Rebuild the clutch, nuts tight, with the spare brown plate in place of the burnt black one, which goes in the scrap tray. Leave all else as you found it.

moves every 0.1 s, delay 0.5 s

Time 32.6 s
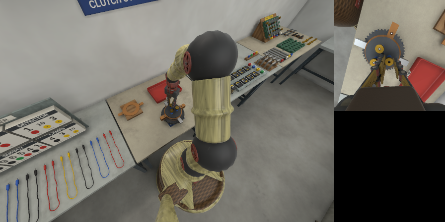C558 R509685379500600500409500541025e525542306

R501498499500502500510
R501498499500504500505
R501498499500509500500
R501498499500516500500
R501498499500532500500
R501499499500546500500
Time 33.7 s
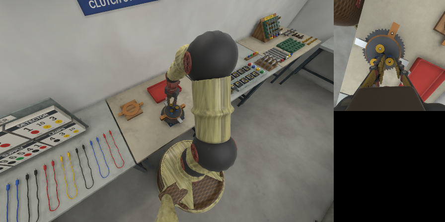C558 R509685379500600500423500563030e525542306

R501498499500554500500
R500498499500554500500
R500499499500555500500
R500499499500555500500
R501499499500555500500
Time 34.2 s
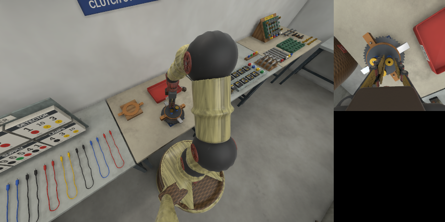C558 R509685379500600500513500599030e525542306

R501498499500555500500
R501498499500555500500
R500498499500554500500
R500499499500554500500
R500499499500555500500
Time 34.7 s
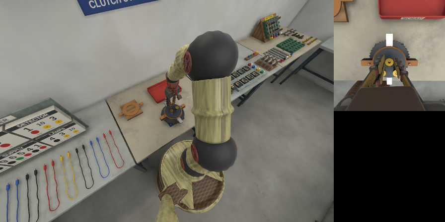C558 R509685379500600500591500542030e525542305

R500498499500555500500
R500498499500555500500
R501498499500555500500
R501499499500555500500
R500499499500554500500
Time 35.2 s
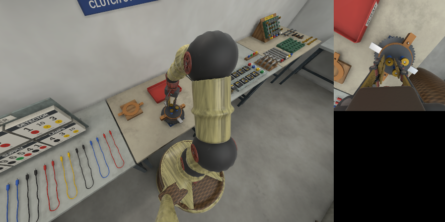C558 R509685379500600501584500445030e525542305

R500499499500554500500
R500498499500555500500
R501498499500555500500
R501498499500551499500
R500499499500532499500
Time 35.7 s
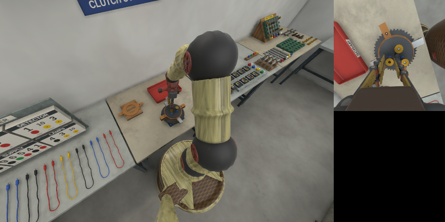C558 R509685379500600500498500400030e525542306

R500499499501512500500
hold
R501498498500500500500
hold
hold
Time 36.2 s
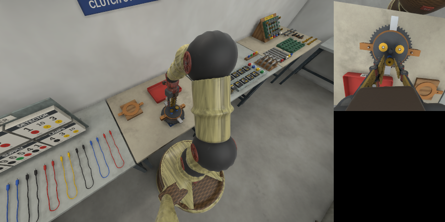C558 R509685379501600500422500438030e524543306

R500499500500498500489
R500499499500496500500
R500498499500491500500
R500498499500484500500
R501498499500468500500
R501499499500454501500
